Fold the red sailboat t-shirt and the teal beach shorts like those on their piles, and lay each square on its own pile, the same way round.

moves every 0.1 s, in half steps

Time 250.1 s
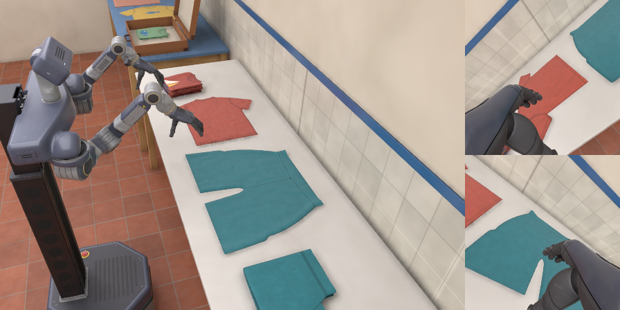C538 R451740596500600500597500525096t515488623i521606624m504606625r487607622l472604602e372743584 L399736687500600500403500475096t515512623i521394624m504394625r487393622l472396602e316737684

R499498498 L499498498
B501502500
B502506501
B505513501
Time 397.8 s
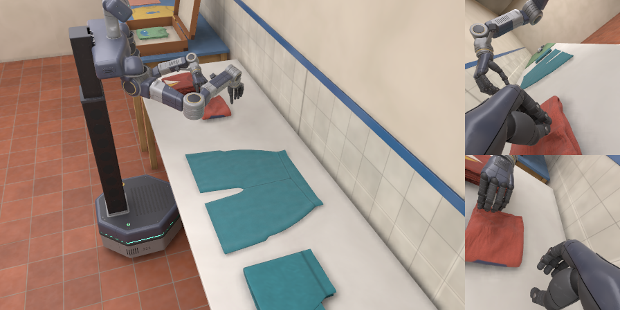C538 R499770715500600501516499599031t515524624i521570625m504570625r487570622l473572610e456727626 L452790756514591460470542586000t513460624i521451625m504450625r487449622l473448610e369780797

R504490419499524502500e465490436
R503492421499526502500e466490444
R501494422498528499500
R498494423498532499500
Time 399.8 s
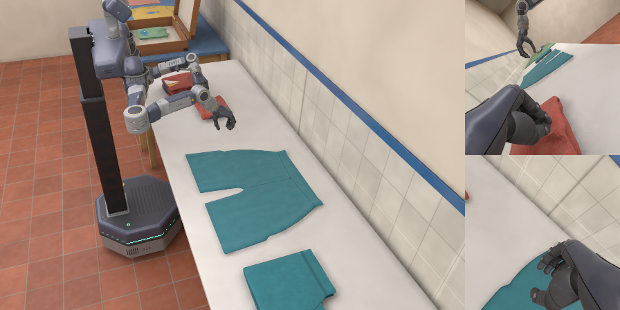C538 R488767647500600500591500542031t515524624i521570625m504570625r487570622l473572610e405718585 L452790755514591460471542586000t513460624i522451625m504450625r487449622l473448610e369780798

hold
hold
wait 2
R497498501
R497498503
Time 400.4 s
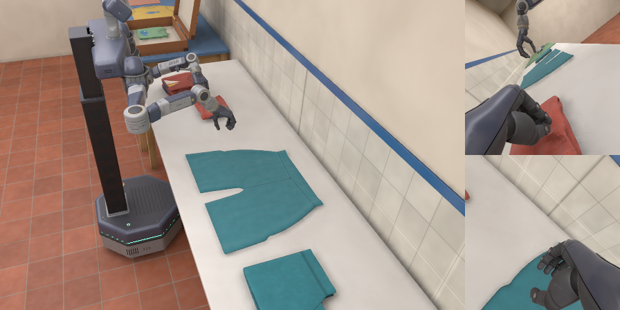C538 R488767647500600500591500542031t515524624i521570625m504570625r487570622l473572610e405718586 L452790756514591460470542586000t513459624i522451625m504450625r487449622l473448610e369779798

hold
hold
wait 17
L504494493504500501500i501497500
L511490487509500503500t501502500i501494501m500495501r500495500l499495500
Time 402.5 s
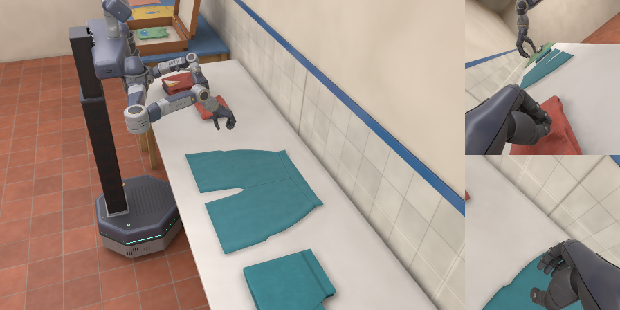C538 R488767648500600500591500542031t515524624i521570625m504570625r487570622l473572610e405718586 L453790755514591460470542586000t514459624i522450625m504450625r487449622l473448610e370779798

L514488484511500504500t500513500i502484501m500486501r500486501l499487500
L515486482511500504500t500520500i501479501m500482500r500482500l499483500
L515486480513500504500t500518500i500485499m500488499r501488499l500484500
L517486480516500503500i499489499m500490500r500491499l500489499
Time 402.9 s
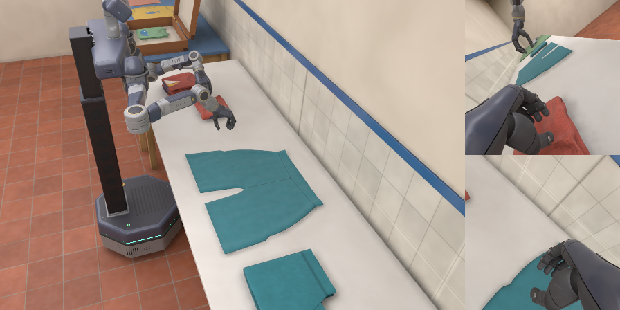C538 R488767648500600500591500542031t515524624i521570625m504570625r487570622l473572610e405718586 L456787751510595470469532590029t514477624i523432626m504433625r487432622l472430610e376775801

L518486478516500503500t501503500l501495499
L518486477515500505500i499497500r500496500
L520486477515500505500
L520488477517500506500
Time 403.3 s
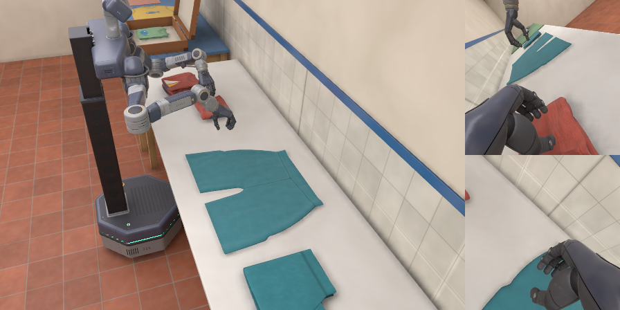C538 R488767648500600500591500542031t515524624i521570625m504570625r487570622l473572610e405718586 L461785747506598482468519593037t514480624i522427626m504428626r487427621l472425609e386769803

L518490477517500506500t501499500
L516492476517500506500
L516494476519500506500
L516496476520500504500
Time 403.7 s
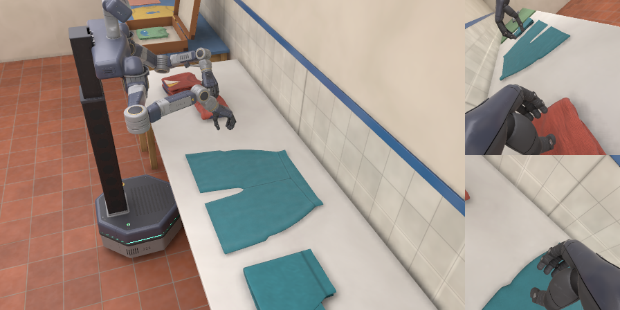C538 R488767648500600500591500542031t515524624i521570625m504570625r487570622l473572610e405718585 L465783742501600496468504595036t515479624i522427626m504428626r488427621l472425609e396762802

L516498476520500504500
L516500476519500506500e547460486
L517500474519500506500
L517502474519498506500
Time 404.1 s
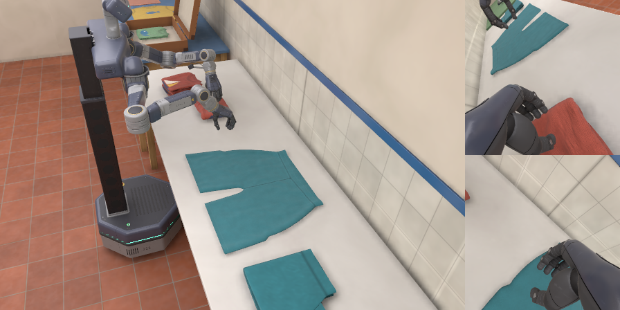C538 R488767648500600500591500542031t515524624i521570625m504570625r487570622l473572610e405718585 L469783737496599511468489594036t515479624i521427626m504428626r488427621l473425609e406754798

L517504474519500506500
L517506474519500506500
L517508474522500505500
L515508475522500505500
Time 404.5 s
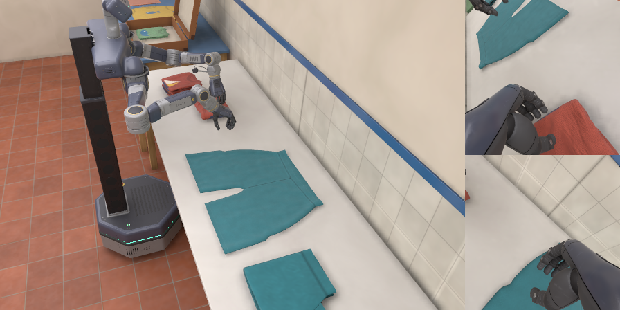C538 R488767648500600500591500542031t515524624i521570625m504570625r487570622l473572610e405718585 L474785731491596526469472591036t515479624i521427626m504428626r488427621l472425609e416747790

L514508477519500506500
L513510479517500506500
L511512480517500506500
L508512484520500504500
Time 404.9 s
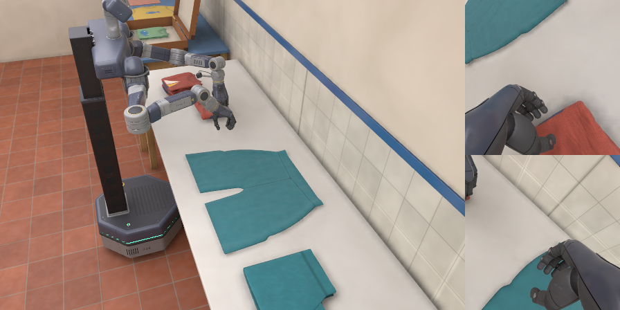C538 R488767648500600500591500542031t515524624i521570625m504570625r487570622l473572610e405718585 L477787727486591539471458586036t515479624i521427626m504428626r488427621l473425609e422741780

L504512487520500504500
L503512491517500506500
L502514494515500505500
L501516496513500504500
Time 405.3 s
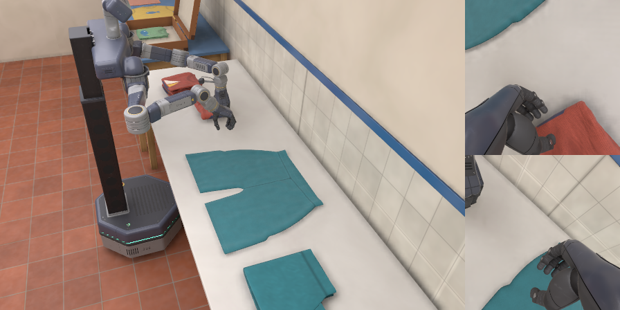C538 R488767647500600500591500542031t515524624i521570625m504570625r487570622l473572610e405718585 L478790725482584552473445579036t515479624i521427626m504428626r488427621l473425609e426738771

L498518499
L497522503
L496528505
L496532505
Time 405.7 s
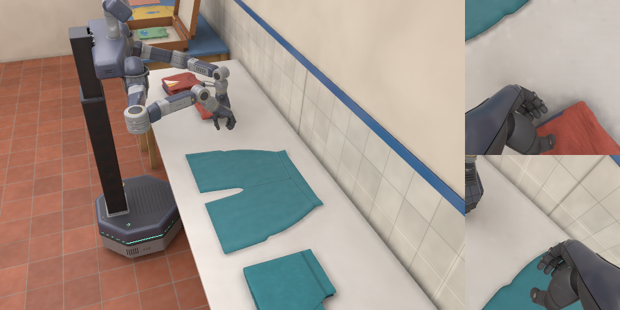C538 R488767648500600500591500542031t515524624i521570625m504570625r487570622l473572610e405718585 L478795725481582554473443577036t515479624i521427626m504428626r488427621l472425609e425740768

L496532507
L497526508
L496514505
hold
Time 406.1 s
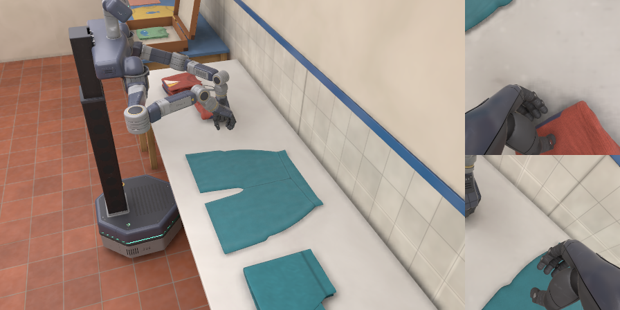C538 R488767648500600500591500542031t515524624i521570625m504570625r487570622l473572610e405718585 L478801726481582554473443577036t515479624i521427626m504428626r488427621l473425609e424743769

L497500501
Li499500499
Lt500499500i499501499m500501500r500501500
L496500505e503492503
L497500509t500498500i500502500m500502500r500503500l500502500e503494505
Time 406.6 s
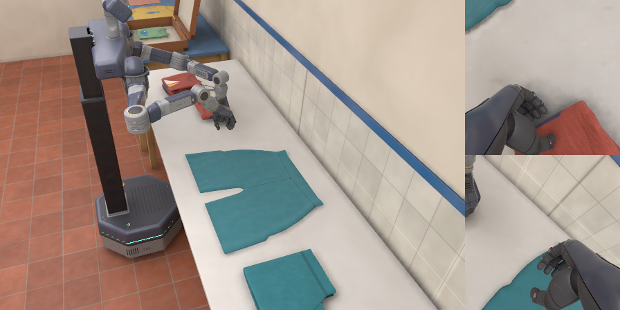C538 R488767647499600500591500542031t515524624i521570625m504570625r487570622l473572610e405718585 L478801726481582554473443578034t515478624i520428625m504429625r488427621l473425609e425742769

L497500509502500501500t500494499m500502499
L496500507t500488498i500505500m500503499r500504500l500504500
L496500505502502501500t501483496i500508499m500505499
L496502505503500499500t501486496i500507498r500505500l500506500
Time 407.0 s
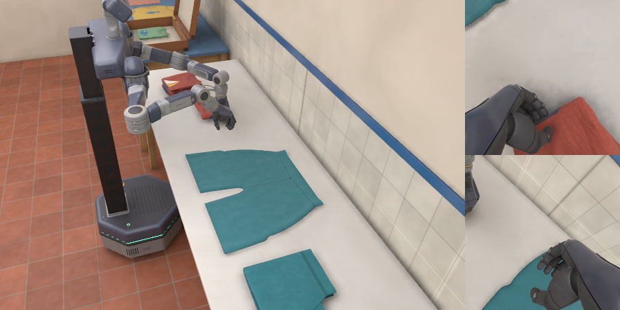C538 R488767648499600500591500542031t515524624i521570625m504570625r487570622l473572610e405718585 L478801728481581555474442577014t516464622i521435624m504433624r488432621l472430609e424742770

L494502504504500499500t501486496i500509498m500506499r500506500l500506500
L496500507504500501500m500505499r500506500l500506500
L496500505504500501500i500505499m500504499
L496502505504500501500t501494498i500506499m500504500r500503500l500503500
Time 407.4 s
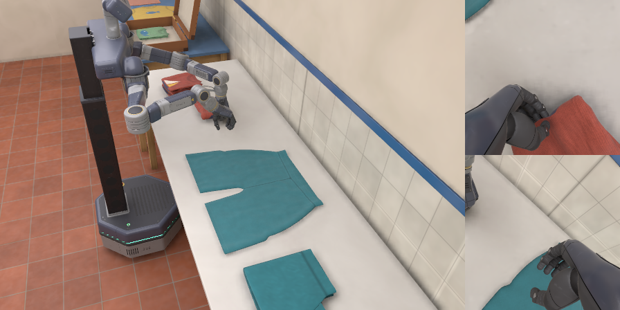C538 R488767648500600500591500542031t515524624i521570625m504570625r487570622l473572610e405718585 L477802729480579558474439575002t516457620i521440624m504439623r488438621l472436609e425742769

L496502505506500502500r500503500l500503500
L496500505t501493497i500507498m500504499r500503500l500503500
L496502505504500501500t501492497r500503500l500503500
L496502507504500501500t501491497i500507498m501503499
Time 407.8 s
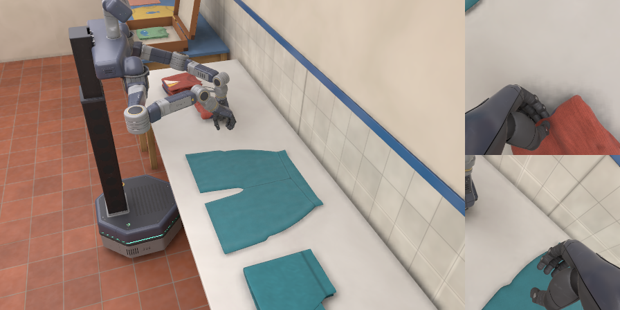C538 R488767647500600500591500542031t515524624i521570625m504570625r487570622l473572610e405718585 L477802730479577560475436573000t517457620i521441624m504442623r488442621l472440609e425742768

hold
L496502505i499508498m500503500r500501500l500501500
Lt500491496r500502500l500501500
Lt500490496i499509497m500504499l500502500
Lr500502500
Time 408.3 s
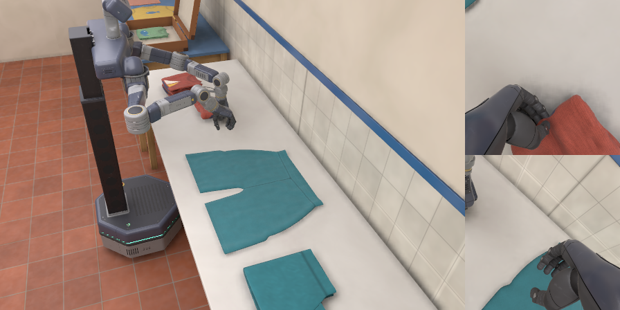C538 R488767647500600500591500542031t515524624i521570625m504570625r487570622l473572610e405718586 L477802730479577561475436573000t517456621i520441625m504443624r488444622l472441609e425742768

Lt501489496i500509497
L497500503
Ll500501500
Li500510497m500504499r500501500
Lt501489496
hold
Lt500487495i499510496m500504498r500501500l501501500
Li499511496
Lm500505498r500501500l500501500
hold
Lr500501500
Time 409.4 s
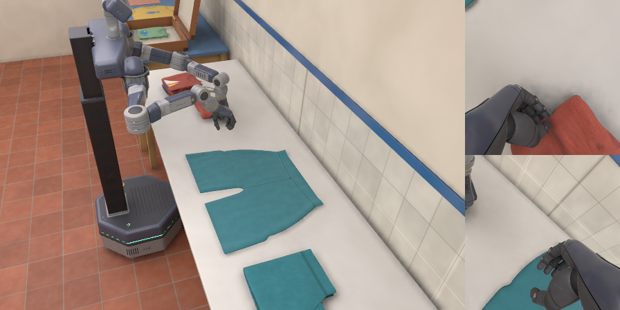C538 R488767648500600500591500542031t515524624i521570625m504570625r487570622l473572610e405718586 L477803730479577561475436573000t517456622i521441625m503444624r488447622l472445609e425742768

L497492503l500501500
L497484503498500499500
L496478505496500499500
R497498501 L494476504496500499500
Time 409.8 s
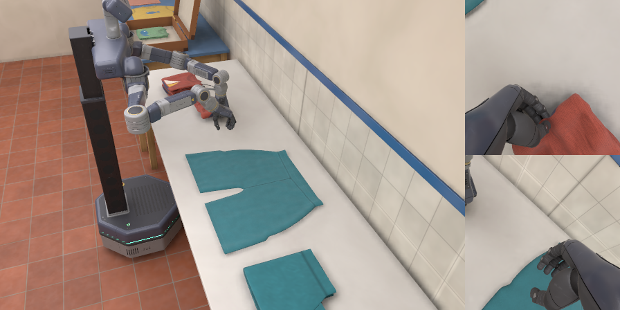C538 R488767648499600500591500542031t515524624i521570625m504570625r487570622l473572610e405718586 L476799731480578559475437574000t517456622i521441625m503444624r488447622l472446609e425741770

L494476504496500499500
L496474507496500499500
L496470507494500498500
L496470507494500498500
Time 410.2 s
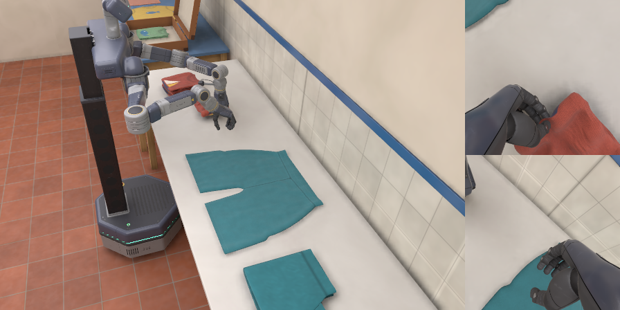C538 R488767647499600500591500542031t515524624i521570625m504570625r487570622l473572610e405718586 L476794732481580557474440576000t517456622i521441625m503444624r488447622l472446609e424740774

L495470509494500498500
L494470511492500497500
L494470511491500497500
L494470511491500497500e494492525
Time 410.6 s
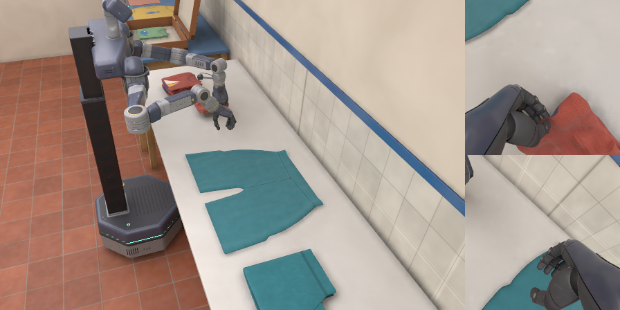C538 R488767648499600500591500542031t515524624i521570625m504570625r487570622l473572610e405718585 L475787734482584552473446579000t517456622i521441625m503444624r488447622l472446609e423739779

L494470513491500497500e496488526
L494472513491498497500e494494523
L494474513491500497500
L494474513492500497500
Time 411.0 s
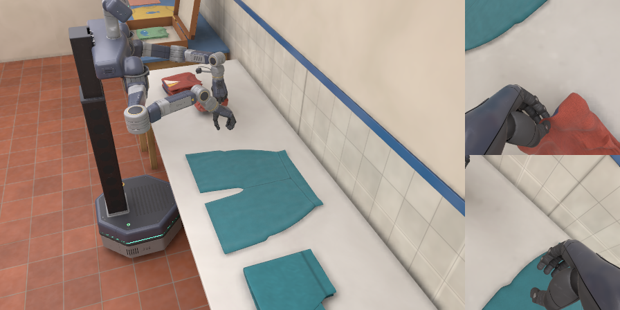C538 R488767648499600500591500542031t515524624i521570625m504570625r487570622l473572610e405718585 L475782736484587546472451583000t517456622i521441625m503444624r488447622l472446609e422738785

L494476513492500497500
L494476511492500497500
L494480511494500498500
L495484509494500498500
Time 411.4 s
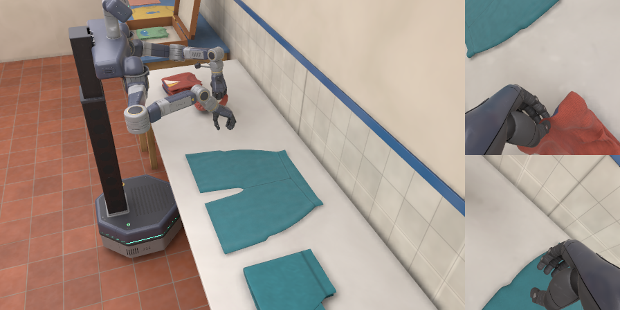C538 R488767648500600500591500542031t515524624i521570625m504570625r487570622l473572610e405718585 L474777738486590541471457585000t517456622i521441625m503444624r488447622l472446609e420738788

L496490507
hold
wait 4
L495500503
hold
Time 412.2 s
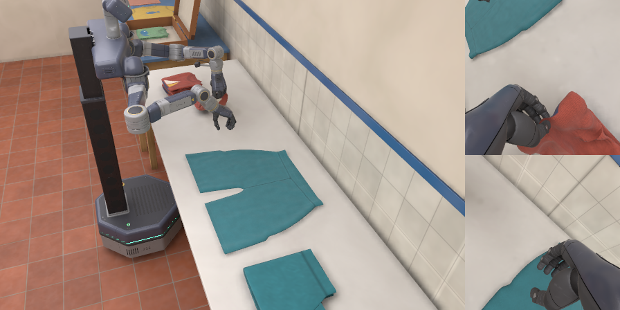C538 R488767647500600500591500542031t515524624i521570625m504570625r487570622l473572610e405718585 L474777739486591540471458586000t517456622i521441625m503444624r488447622l472446609e419738789

hold
hold
hold
hold
hold
hold
hold
hold
L497498501
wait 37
L496490505496500499500
L495482509494500498500
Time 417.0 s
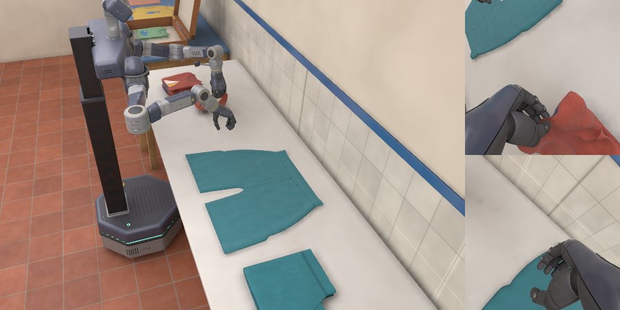C538 R488767647499600500591500542031t515524624i521570625m504570625r487570622l473572610e405718585 L473776739486591539471459586000t517456622i521441625m503444624r488447622l472446609e419739790

L494476513493500496500
L494472513491500495500
L494470513489500496500
L494470513489500496500
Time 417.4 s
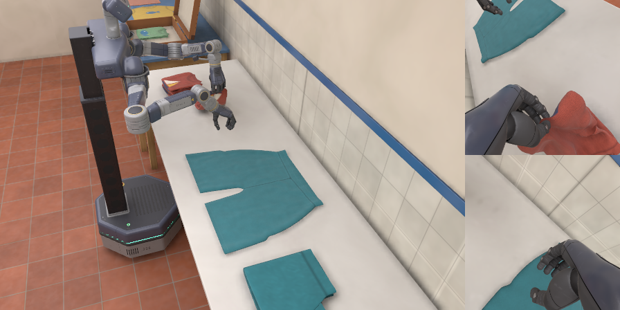C538 R488767648500600500591500542031t515524624i521570625m504570625r487570622l473572610e405718585 L473770742489594532470466589000t517456622i521441625m503445624r488447622l472446609e417739794

L494468513489500496500
L493466515489500496500
L493464515487500496500
L491464514487500496500
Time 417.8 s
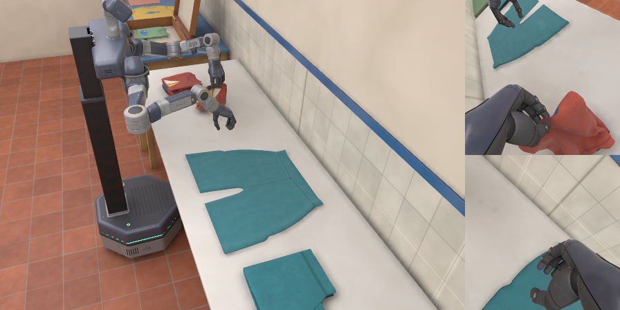C538 R488767648499600500591500542031t515524624i521570625m504570625r487570622l473572610e405718585 L472763744493597523469476592000t517456622i521441625m503445624r488447622l472446609e415739798

L491466516489500496500e489492520
L493464515489500496500
L493464515489500496500i499512496
L494466513489500496500
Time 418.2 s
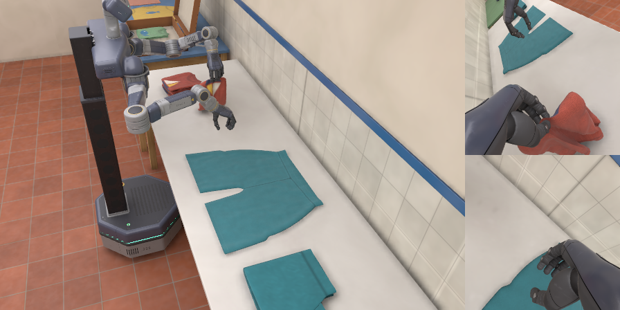C538 R488767648500600500591500542031t515524624i521570625m504570625r487570622l473572610e405718586 L471755747495599514468485594000t517456622i521441625m503445624r488447622l472446609e412738801

L494468513491500497500
L494468513491500497500t501487495r500501500
L494470511491500497500
L494472511492500497500m501505498
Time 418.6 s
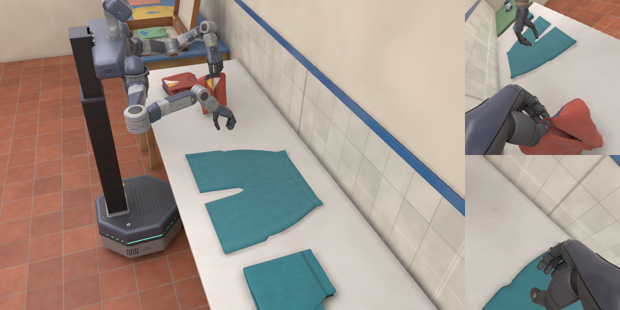C538 R488767648499600500591500542031t515524624i521570625m504570625r487570622l473572610e405718586 L470749749498600507468492594000t517455622i521441626m503445624r488448622l472446609e411737803

L493476508492500497500l500501500
L496480507494500498500t501487494
L496488505496500499500i500513496
hold
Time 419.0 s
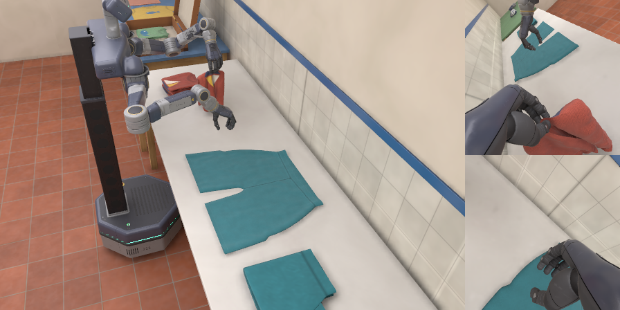C538 R488767648500600500591500542031t515524624i521570625m504570625r487570622l473572610e405718586 L470745750499600504468496595000t517456622i521441626m504445625r488448622l472447609e411737804

hold
Lt500486494r500501500
Lm500505498
hold
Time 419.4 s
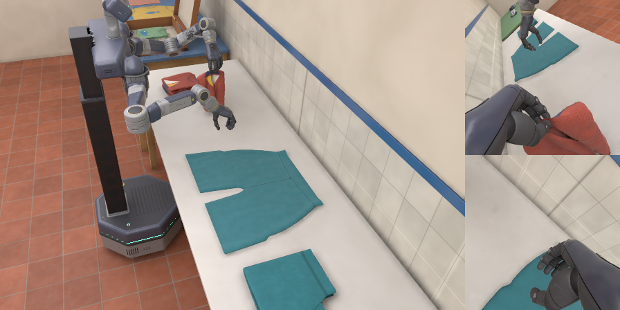C538 R488767648500600500591500542031t515524624i521570625m504570625r487570622l473572610e405718586 L470745750499600504468496595000t517456622i522442626m504445625r488449622l472447609e410737804

Lt500485494l500501500
Li499513495m501505498
hold
Lt500485493r500501500
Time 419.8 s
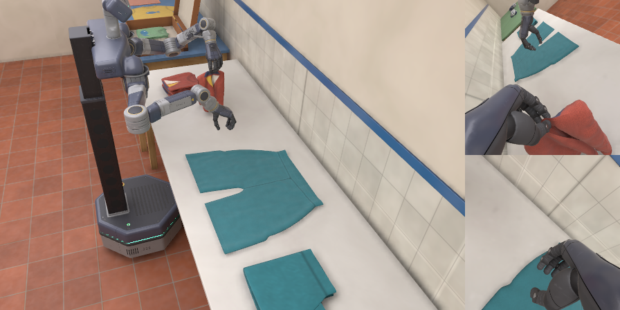C538 R488767648500600500591500542031t515524624i521570625m504570625r487570622l473572610e405718586 L470745750499600504468496595000t518456623i522442626m504446625r488449622l472448609e410737804

Lm500506498
hold
hold
Li498514495
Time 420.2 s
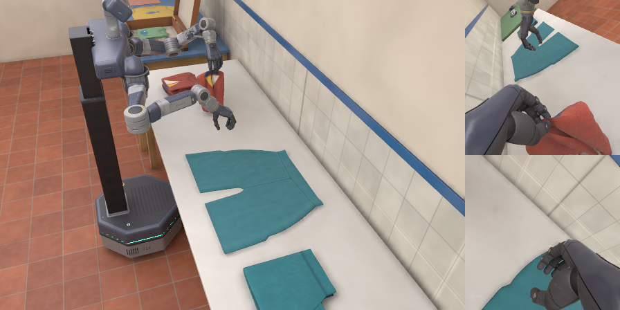C538 R488767648500600500591500542031t515524624i521570625m504570625r487570622l473572610e405718586 L470745750499600504468496595000t518456623i522442626m504447625r488450622l472448609e410737804

Lt500484493l500501500
hold
hold
hold
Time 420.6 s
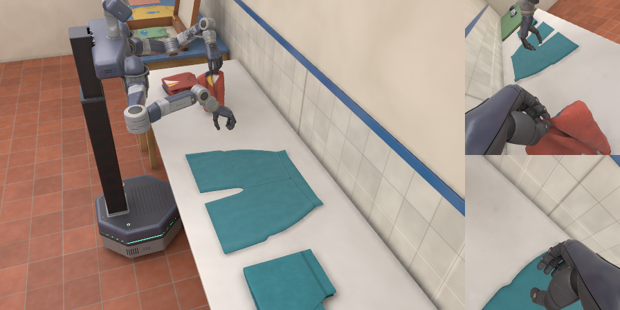C538 R488767648500600500591500542031t515524624i521570625m504570625r487570622l473572610e405718586 L470745750499600504468496595000t517456623i521442626m503447625r488450622l472449609e410737804

hold
hold
hold
hold
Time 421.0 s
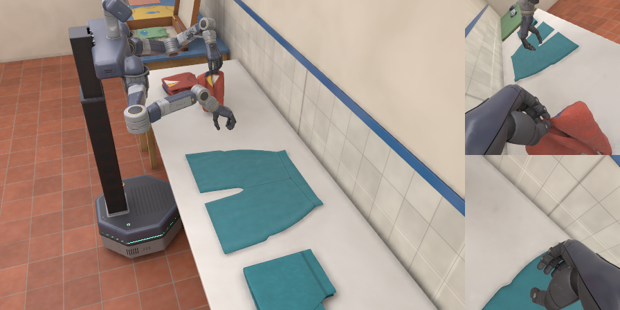C538 R488767648500600500591500542031t515524624i521570625m504570625r487570622l473572610e405718586 L470745750499600504468496595000t517456623i521442626m503447625r488450622l472449609e410737804

hold
hold
hold
hold
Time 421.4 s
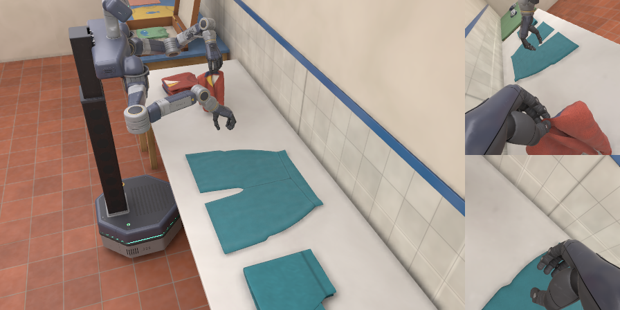C538 R488767648500600500591500542031t515524624i521570625m504570625r487570622l473572610e405718586 L470745750499600504468496595000t517456623i521442626m503447625r488450622l472449609e410737804

hold
hold
hold
hold
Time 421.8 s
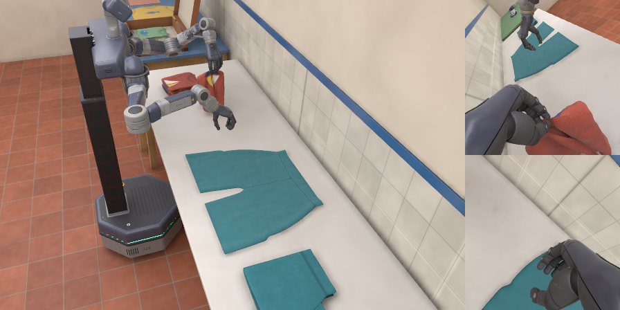C538 R488767648500600500591500542031t515524624i521570625m504570625r487570622l473572610e405718586 L470745750499600504468496595000t517456623i521442626m503447625r488450622l472449609e410737804

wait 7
L503498503500496500500
L509498505500490500500
L511498504498488499500
L513498504498486499500
